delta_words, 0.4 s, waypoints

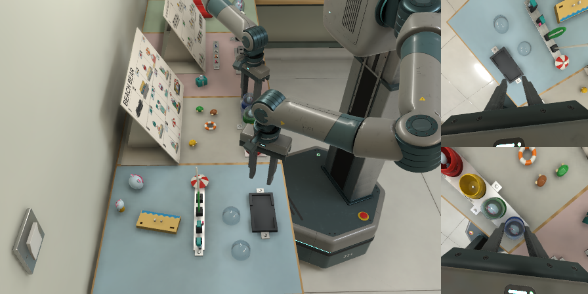R 118 1024 1239, -1 100 0, -63 0 78, 53. L 123 934 787, 0 100 0, -90 0 44, 42. Base. Camera 1061, 1 72 69, 100 -1 0

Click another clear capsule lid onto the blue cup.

R down 1 tipaway 0 open 15 L left 1 B500500500
